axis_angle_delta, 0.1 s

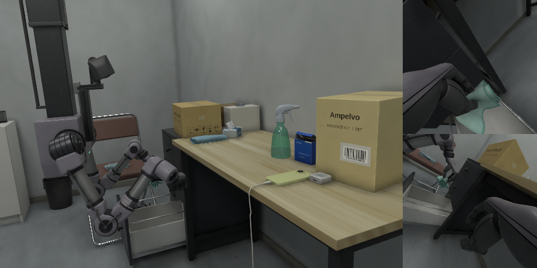R 471 -132 567, 12 29 -95, 35 88 31, 36, tips 15 22 124, 23 72 125, 5 72 125, -13 73 122, -34 73 109. L 403 269 521, -1 0 -100, -100 7 1, 11, tips 14 -30 125, 21 -56 126, 5 -55 126, -11 -49 122, -28 -49 110. Base. Camera 320 -1492 1108, 21 96 -19, 97 -22 -6

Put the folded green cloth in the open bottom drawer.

right position: 0.0 0.0 0.0; thumb: 0.0 0.0 0.0; index: 0.0 -0.1 -0.1; middle: 0.0 0.1 0.0; ring: 0.0 0.0 0.0; little: 0.0 0.1 0.0
left position: -0.1 0.6 -1.1; rotation: 0.00 0.00 -1.00 1.0; gripper: 0.0; thumb: 0.2 -1.9 -0.6; index: -0.1 1.1 -0.4; middle: 0.0 0.5 -0.2; ring: 0.0 0.1 -0.1; little: 0.0 0.0 0.0
base: 0.0 0.0 0.0
